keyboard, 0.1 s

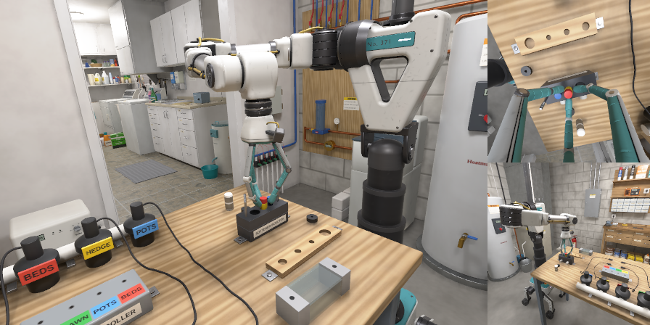R 27 286 597, 0 100 0, -100 0 8, 23, tips 0 -18 199, 15 9 199, -15 9 199. Base. Camera 365, -2 30 95, 100 7 0

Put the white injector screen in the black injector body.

> a2 r7 w1
